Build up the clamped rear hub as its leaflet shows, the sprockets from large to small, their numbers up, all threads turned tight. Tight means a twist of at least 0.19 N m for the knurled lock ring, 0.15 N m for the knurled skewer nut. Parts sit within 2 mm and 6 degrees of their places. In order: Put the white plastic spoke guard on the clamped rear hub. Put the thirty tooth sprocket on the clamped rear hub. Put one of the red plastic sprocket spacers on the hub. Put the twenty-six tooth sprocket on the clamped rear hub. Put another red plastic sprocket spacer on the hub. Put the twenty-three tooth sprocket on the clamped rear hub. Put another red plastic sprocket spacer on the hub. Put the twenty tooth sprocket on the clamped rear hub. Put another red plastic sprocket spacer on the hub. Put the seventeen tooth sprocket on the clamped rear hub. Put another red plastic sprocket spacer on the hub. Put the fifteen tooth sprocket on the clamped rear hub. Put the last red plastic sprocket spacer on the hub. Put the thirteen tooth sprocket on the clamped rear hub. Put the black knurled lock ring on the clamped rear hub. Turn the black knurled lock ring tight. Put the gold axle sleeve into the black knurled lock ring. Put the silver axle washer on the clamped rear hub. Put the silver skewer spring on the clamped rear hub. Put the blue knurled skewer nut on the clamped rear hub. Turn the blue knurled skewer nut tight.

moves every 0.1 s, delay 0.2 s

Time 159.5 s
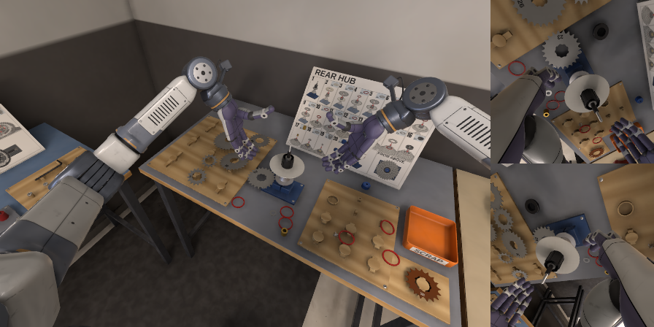C545 R549593363402519507520598508096t515464607i521629607m504630608r487631604l470624585e616566278 L514593371591525468520404483096t515536606i521370607m504370608r487369604l470376585e422586325 E513545

Rt500509508i497490509m499466507r499481508l500495505
Rt500516513i495482514m500429491r500434503l503463520
Rt501519513i495481513m502426467r502418477l507427507
Rt503516508i497485508m503452460r503436453l508424472
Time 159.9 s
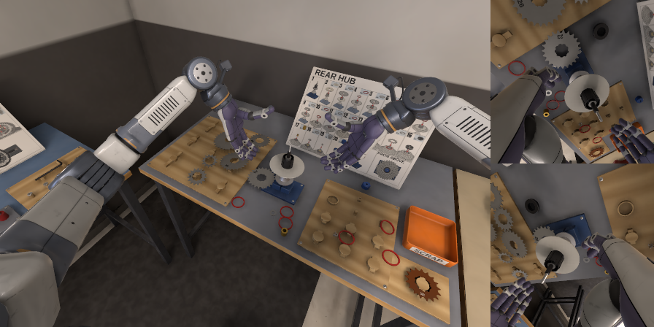C545 R549593363402519507520598508096t515466609i520626611m504619612r487626607l470623586e616566278 L514593371591525467520404483096t515536606i521370607m504370608r487369604l470376585e422586325 E513545

Rt499509504r502473460l506454458
Rm501496491r501494481l502488467
Rt498502501m500499498l501499490
R501502499501498499500t500506502i500494502r501500498l501501495 L499500500501501500500
